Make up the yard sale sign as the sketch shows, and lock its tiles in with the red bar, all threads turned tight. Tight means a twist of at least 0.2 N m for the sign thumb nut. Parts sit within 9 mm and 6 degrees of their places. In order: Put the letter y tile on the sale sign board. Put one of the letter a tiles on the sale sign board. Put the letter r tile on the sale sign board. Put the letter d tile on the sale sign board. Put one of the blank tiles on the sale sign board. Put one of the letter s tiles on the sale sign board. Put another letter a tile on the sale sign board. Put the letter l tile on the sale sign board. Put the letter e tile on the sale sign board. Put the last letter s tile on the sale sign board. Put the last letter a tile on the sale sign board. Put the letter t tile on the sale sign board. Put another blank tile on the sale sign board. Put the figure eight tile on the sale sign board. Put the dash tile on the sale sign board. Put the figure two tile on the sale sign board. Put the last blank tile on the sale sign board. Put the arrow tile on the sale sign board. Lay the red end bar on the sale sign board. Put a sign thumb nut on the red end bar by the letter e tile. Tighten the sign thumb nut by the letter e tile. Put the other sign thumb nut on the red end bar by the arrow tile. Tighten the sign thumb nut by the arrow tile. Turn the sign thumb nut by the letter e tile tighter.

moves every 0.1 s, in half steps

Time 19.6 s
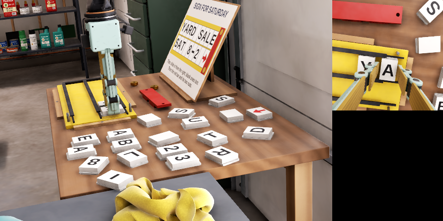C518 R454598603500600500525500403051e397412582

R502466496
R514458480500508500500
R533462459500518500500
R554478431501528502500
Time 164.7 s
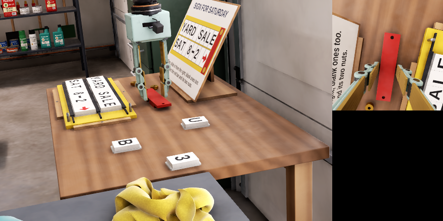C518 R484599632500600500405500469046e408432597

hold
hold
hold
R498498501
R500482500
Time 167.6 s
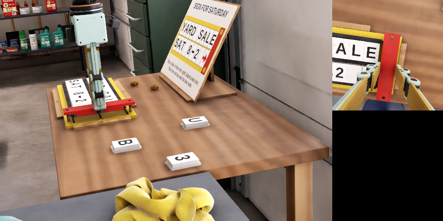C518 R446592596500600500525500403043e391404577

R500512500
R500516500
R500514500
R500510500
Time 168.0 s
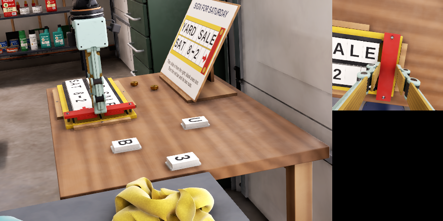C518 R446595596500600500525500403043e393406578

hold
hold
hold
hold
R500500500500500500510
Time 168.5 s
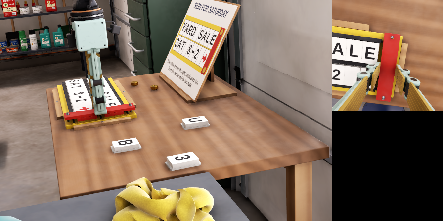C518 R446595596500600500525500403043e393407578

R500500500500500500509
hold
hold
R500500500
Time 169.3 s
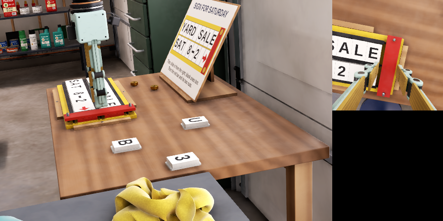C518 R447590598500600500533500406052e390404577

R528492555498444501500
R536496570500428500500
R541502576500420500500
R539502577502420499500
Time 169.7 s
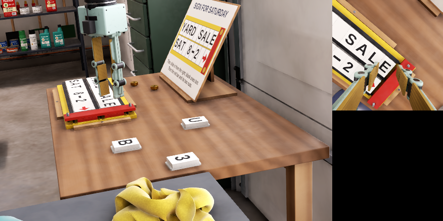C518 R455589613500600499577500437052e391408585

R539500577502420499500
R539500577502420499500
R541502576503420497500
R538502575503422497500
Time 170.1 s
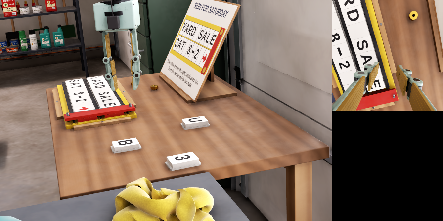C518 R464589629499600499600500492052e394415594

R539500577503422497500
R541500578503420497500
R541502576502420499500
R539502574503420500500
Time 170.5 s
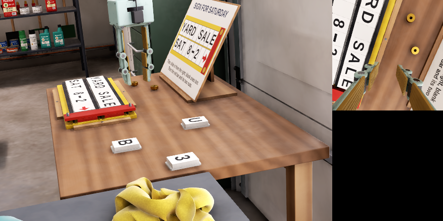C518 R472589646499600498586502551052e397423603

R539502577504420499500
R539502574503422497500
R536500570503428497500
R531506561503436497500
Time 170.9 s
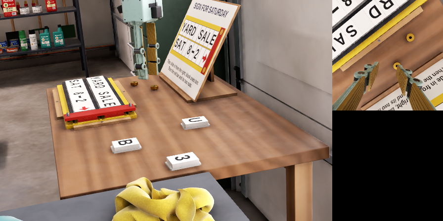C518 R481589661499600498545502589052e400433612

R525518545505454496500
R515532530503472497500
R508534512503486497500
R503528503
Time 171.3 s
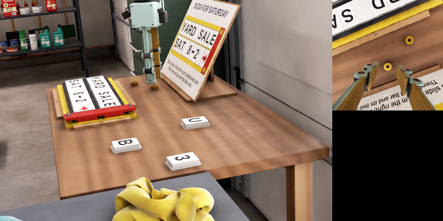C518 R483595667499600499526501597052e403440616

R502512499
hold
hold
R497512500500500500484
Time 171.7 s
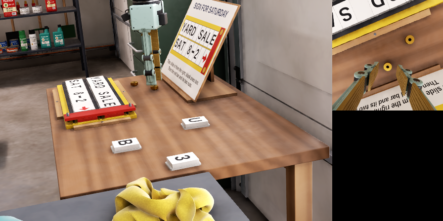C518 R484596666500600500527500596052e403441616

R496524501
R498528501
R500520500
hold
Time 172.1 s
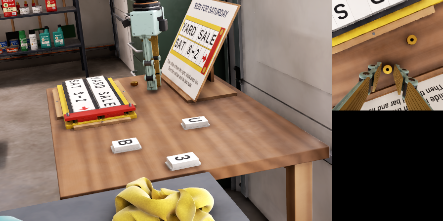C518 R483601667500600500527500596036e405444617

hold
R500498500
hold
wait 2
R500500500500500500464
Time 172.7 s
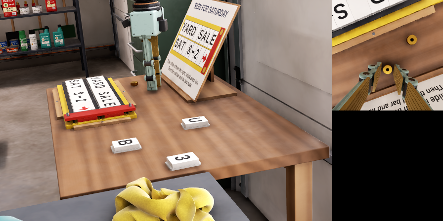C518 R483601667500600500527500596036e405443617

hold
hold
hold
hold
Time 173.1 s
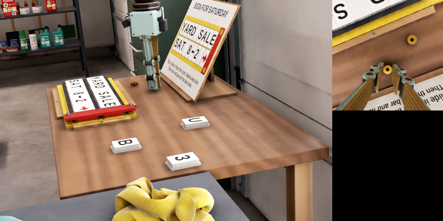C518 R483601667500600500527500596024e405443617

hold
R500490500
R500474500
R495458488500498500500
R490452467500494500500
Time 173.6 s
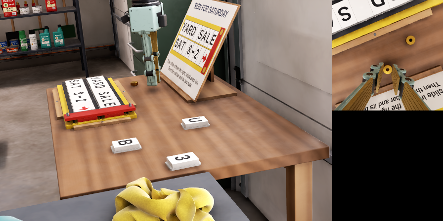C518 R483596666501600500526500597024e403440616

R481450437501490502500
R473450410500484503500
R470464394500482503500
R468482388498480504500
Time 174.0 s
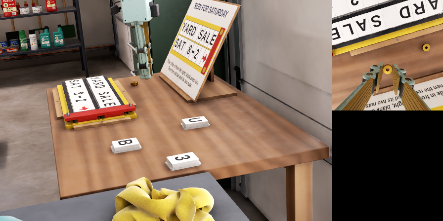C518 R477586648502600502515498599024e398424604

R468496388497480503500
R466500389495480504500
R466500389495480504500
R469500390497482503500
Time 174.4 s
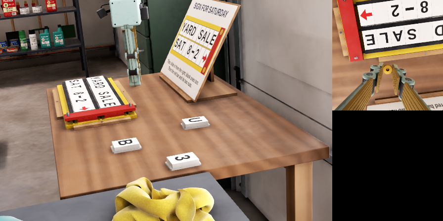C518 R470586624501600502500498600024e396414590

R470500394497482503500
R471500404497482503500
R478504424497486503500
R484510448496492501500
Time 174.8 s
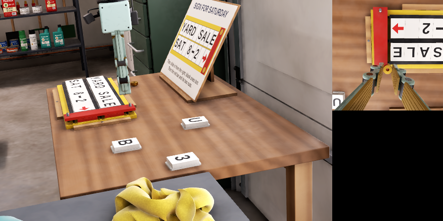C518 R464586604501600502488498599024e394408578

R491518471496496501500
R498522488
R500518497
R500510500498498501500
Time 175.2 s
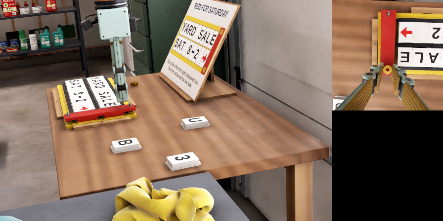C518 R463590600500600501486499599024e396410578

hold
hold
R518500506
R535500510
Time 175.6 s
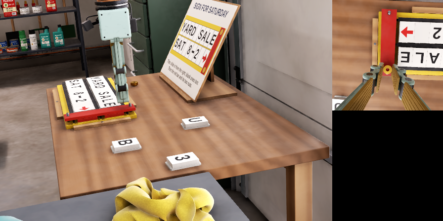C518 R464590601500600500485500599024e397411578

R528502508
R510506502
R500508500
R500510500
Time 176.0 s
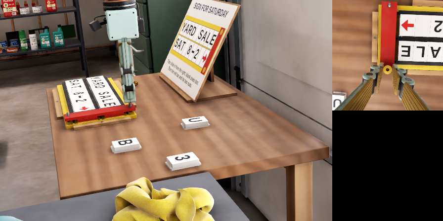C518 R467591602500600500485500599024e399413578

R500508500
R500508500500506500500
R500506500500534500500
R501502502500564500500
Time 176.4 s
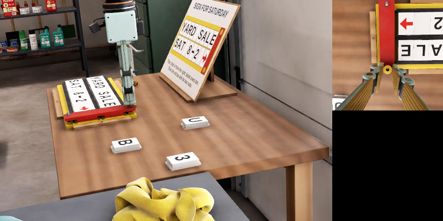C518 R467592601500600500496500600024e400414579

R501502502500576500500
R500502503500578500500
R500502503500580500500
R501502502500580500500
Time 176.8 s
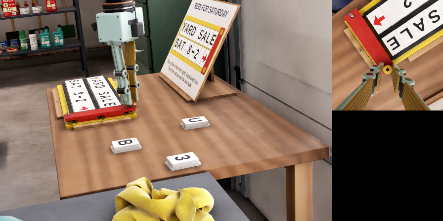C518 R467593601500600500552500585024e400414579

R501502502500580500500
R501502502500578500500
R500502503500578500500
R500502503500580500500
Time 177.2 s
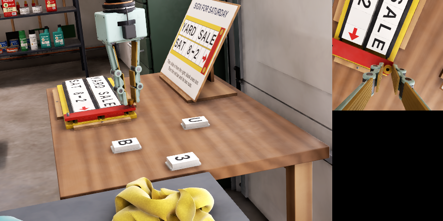C518 R467593601500600500591500541024e400414579

R500502503500580500500
R501502502500580500500
R501502502502580499500
R501502502502578499500
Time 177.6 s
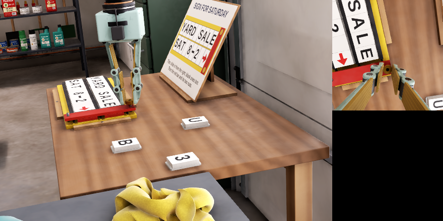C518 R467593601500600499598500482024e400414579

R501502502500578500500
R501502502500580500500
R500502503502582499500
R501502502502582499500
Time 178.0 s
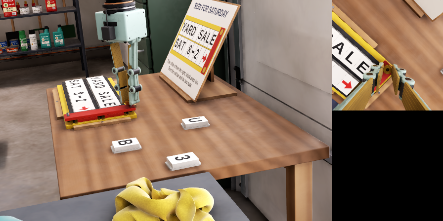C518 R467593601500600499571499429024e400414579

R501502502500582500500
R501502502500584500500
R500502503502584499500
R501502502502582499500
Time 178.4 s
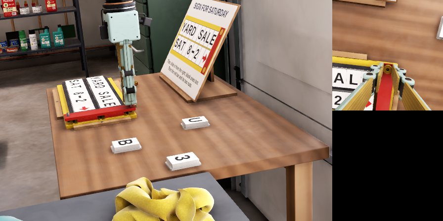C518 R467593601500600499515499401024e400414579

R501502502500582500500
R501502502500584500500
R501502502502582499500
R501502502500582500500
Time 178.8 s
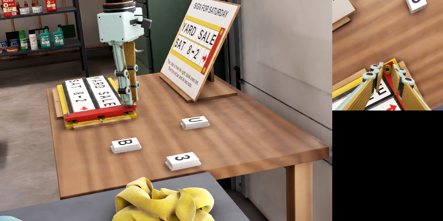C518 R467593601500600499455499411024e400414579

R501502502500584500500
R500502503502584499500
R501502502502582499500
R501502502500582500500
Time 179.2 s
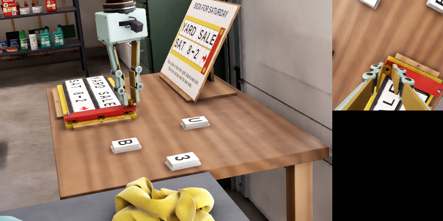C518 R467593601499600499411499454024e400414579

R501502502502582499500
R500502503502584499500
R501502502500584500500
R501502502500582500500
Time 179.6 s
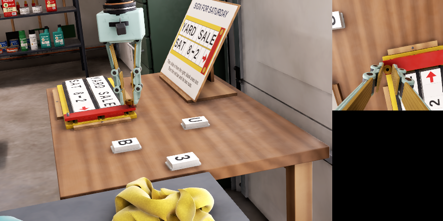C518 R467593601499600500401499515024e400414579

R501502502502582499500
R500502503502584499500
R501502502500584500500
R501502502500582500500
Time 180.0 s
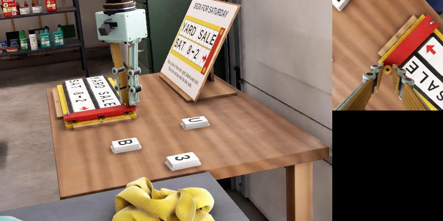C518 R467593601499600500429500570024e400414579

R501502502502564499500
R501502502502530499500
R501502502500508500500
hold
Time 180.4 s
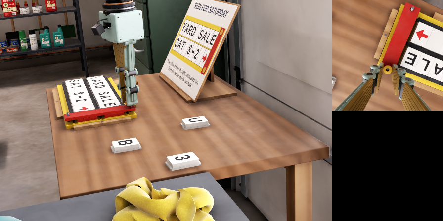C518 R467593601500600500452500588024e400414579

hold
hold
R501502502500500500510
hold
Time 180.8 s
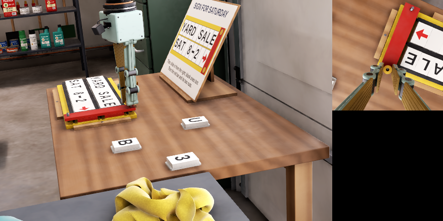C518 R467593601499600500453500588025e400414579

hold
hold
R500498500502480499500
R500498500502448499500
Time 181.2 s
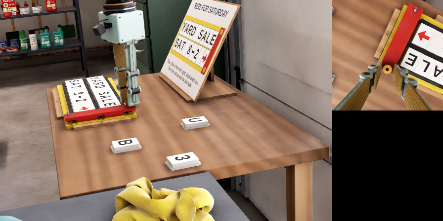C518 R467593602500600501443499582035e400414579

R499500498500426500500
R500500500500420500500
R500500500500418500500
R500500500500418500500
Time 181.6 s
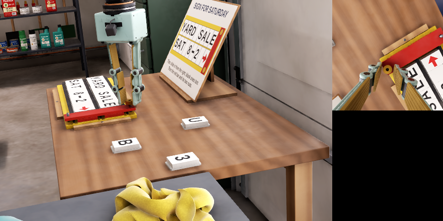C518 R467593601500600500406500535034e400414579

R500500500500420500500
R500500500500420500500
R500500500500420500500
R500500500500420500500
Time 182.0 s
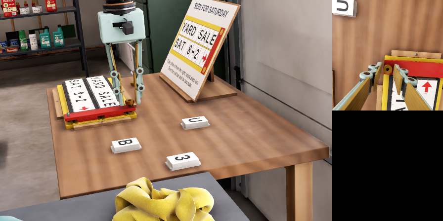C518 R467593601500600500403500475034e400414579

R500500500500420500500
R500500500500418500500
R500500500500418500500
R500500500500420500500
